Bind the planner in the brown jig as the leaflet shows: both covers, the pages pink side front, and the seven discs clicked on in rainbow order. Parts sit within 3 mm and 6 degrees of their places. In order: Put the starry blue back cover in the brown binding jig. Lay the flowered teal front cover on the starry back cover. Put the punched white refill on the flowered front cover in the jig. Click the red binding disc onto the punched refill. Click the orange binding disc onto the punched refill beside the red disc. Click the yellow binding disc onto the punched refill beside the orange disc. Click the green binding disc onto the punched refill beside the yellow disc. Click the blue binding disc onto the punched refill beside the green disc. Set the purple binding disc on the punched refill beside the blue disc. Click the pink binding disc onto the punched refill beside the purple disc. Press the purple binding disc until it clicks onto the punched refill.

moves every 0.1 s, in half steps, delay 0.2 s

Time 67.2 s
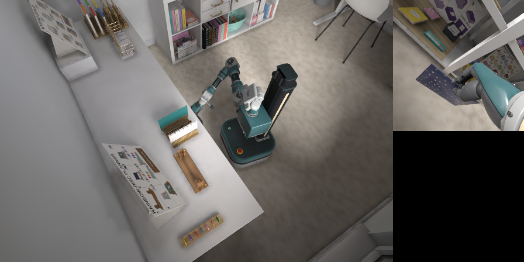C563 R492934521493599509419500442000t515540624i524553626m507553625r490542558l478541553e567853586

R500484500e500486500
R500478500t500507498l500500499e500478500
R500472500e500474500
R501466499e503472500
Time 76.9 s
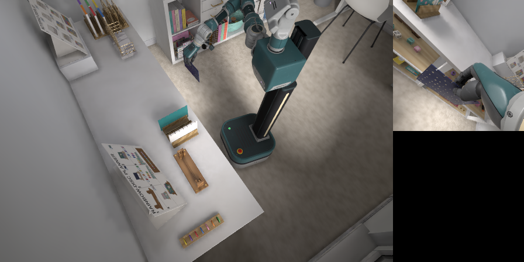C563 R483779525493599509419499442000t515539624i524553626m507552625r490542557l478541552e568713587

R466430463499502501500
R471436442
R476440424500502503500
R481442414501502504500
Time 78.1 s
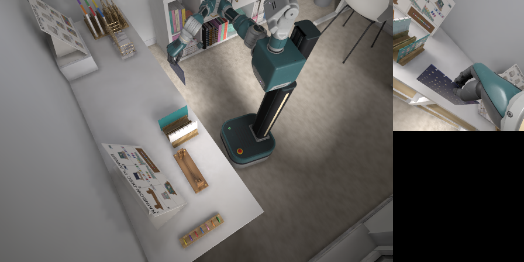C563 R465739483489599507417494444000t515539624i524553626m507552625r490542557l478541552e524708571

R492466450500502503500
R499486482
R503498500
hold
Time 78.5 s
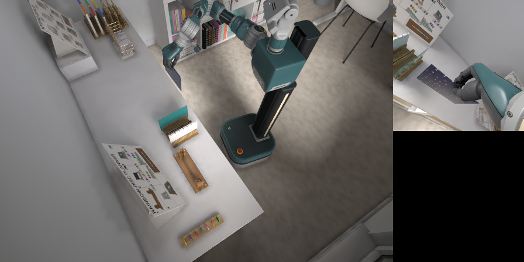C563 R462731469487599507417493445000t515539624i524553626m507552625r490542557l478541552e511702558

hold
hold
R503500497
R506500497
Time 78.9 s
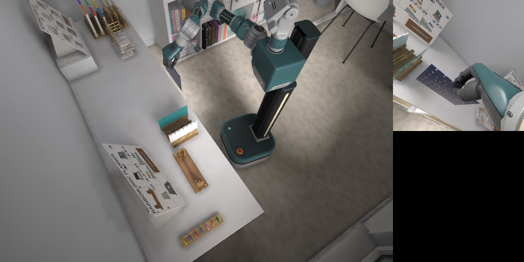C563 R462731469487599506417493445000t515539624i524553626m507552625r490542557l478541552e511702558

Rt501507498r500501500
hold
hold
B500502500
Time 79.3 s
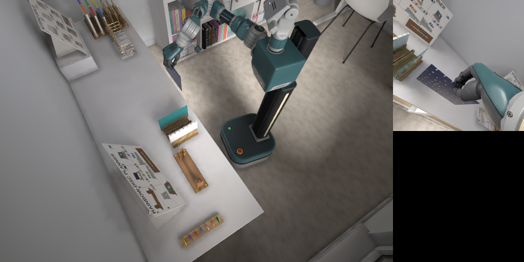C563 R462731469487599506417493445000t515539624i524553626m507552625r490542557l478541552e511702558

B501509500
B502520500
B503531500
R503498492 B503541500
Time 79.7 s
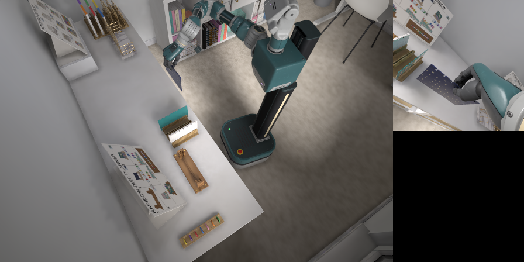C563 R463731469487599506417493445000t515539624i524553626m507552625r490543557l478541552e511702557

B504549500
B504555500
B505560500
B505565501
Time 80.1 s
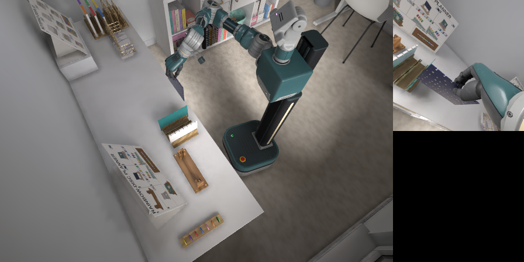C563 R467731449487599506417493445000t515539624i524553626m507552625r490543557l478541552e515702540

B505567500
B505568500
B506567500
B506565500
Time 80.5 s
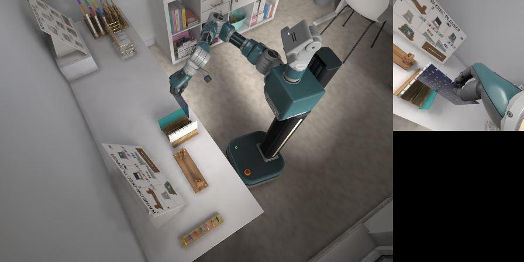C563 R474731421487599506417493445000t515539624i524553626m507552625r490543557l478541552e522702514

B505560500
B504554500
B504547501
B503539500
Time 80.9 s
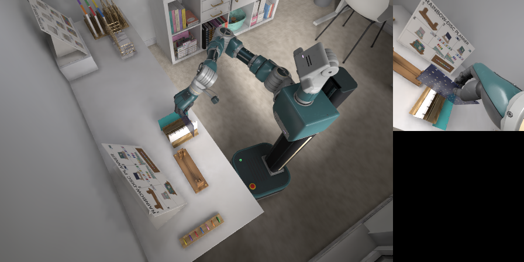C563 R481731395487599506417493445000t515539624i524553626m507552625r490543557l478541552e529702487

B502530500
B502520500
B501510500
hold
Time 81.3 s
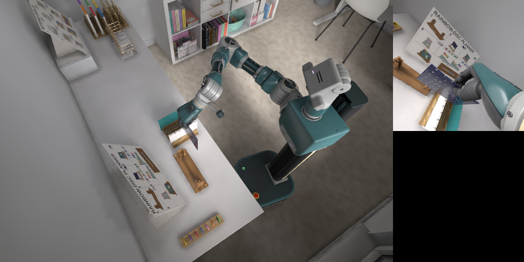C563 R485731379487599506417493445000t515539624i524553626m507552625r490543557l478541552e533702470

hold
hold
hold
hold
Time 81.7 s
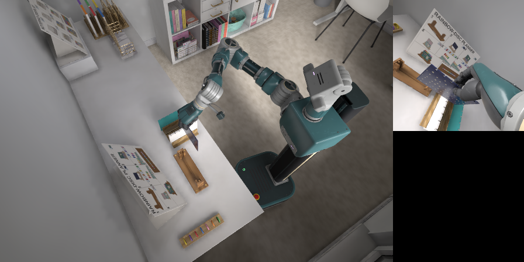C563 R485731379487599506417493445000t515539624i524553626m507552625r490543557l478541552e534702468

hold
hold
R503516459
R505532417
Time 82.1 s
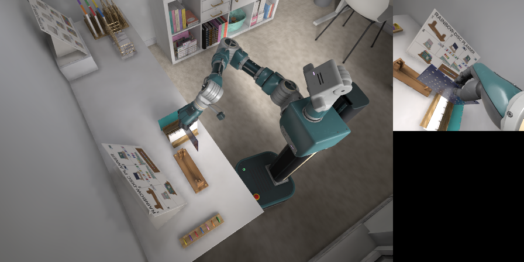C563 R485731378487599506417493445000t515539624i524553626m507552625r490543557l478541552e533702467

R506540397
R505536403
R505534417500500503500e462504432
R506534432e471504442
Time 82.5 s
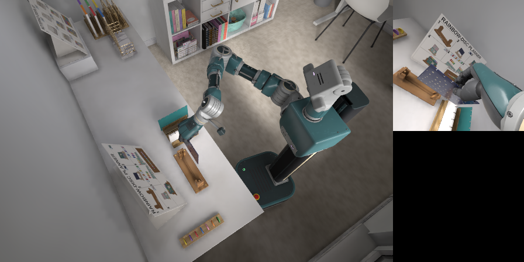C563 R485738361487599507417493445000t515539624i524553626m507552625r490543557l478541552e525703456

R506538456e483512467
R504540478
R503526492
hold
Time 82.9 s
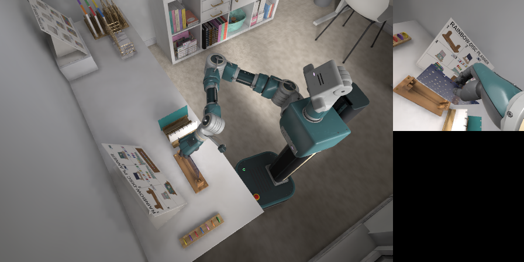C563 R486746349487599507417493445000t515539624i524553626m507552625r490543557l478541552e518704444

R503500497
hold
hold
hold
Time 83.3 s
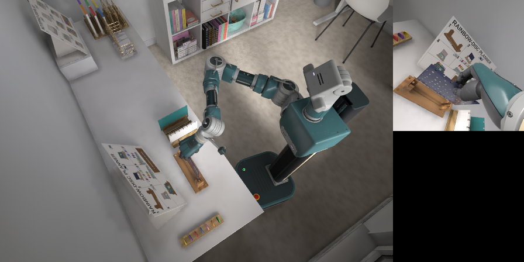C563 R486748349487599506417492445000t515539624i524553626m507552625r490543557l478541552e518706443

hold
R503498500
R504498502
hold
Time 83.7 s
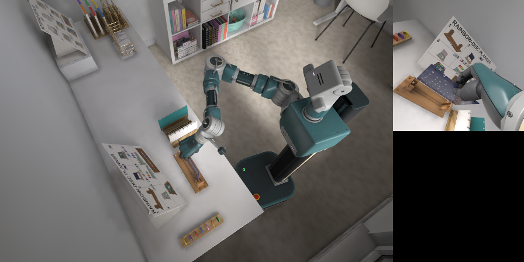C563 R486748349487599506417492445000t515539624i524553626m507552625r490543557l478541552e518706443

R503498500
hold
hold
R500512497501500499500
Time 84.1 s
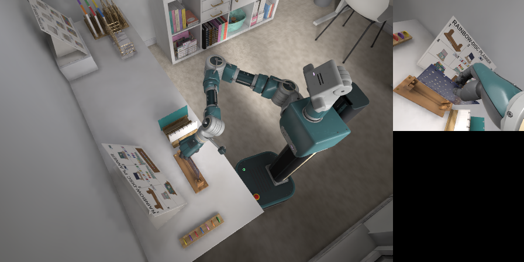C563 R486748349487599506417492445000t515539624i524553626m507552625r490543557l478541552e518706443

R499528496
R497534494501498499500
R499532496501498499500
R500524497
R503516497
